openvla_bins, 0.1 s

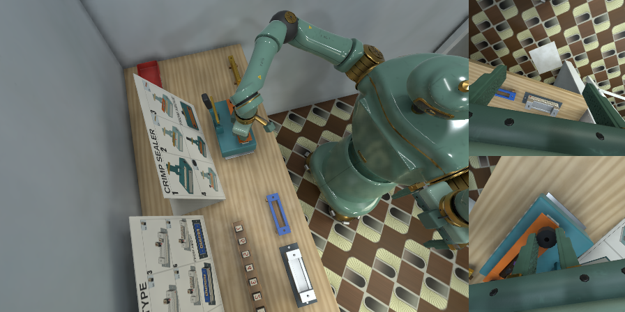R 37 -79 860, 2 36 93, -35 88 -33, 26. L 424 148 578, 2 37 93, 39 85 -35, 110. Base. Camera 876, -2 -37 -93

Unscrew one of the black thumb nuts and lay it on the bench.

128 132 125 127 138 155 0 128 128 128 128 128 128 255 128 128 128
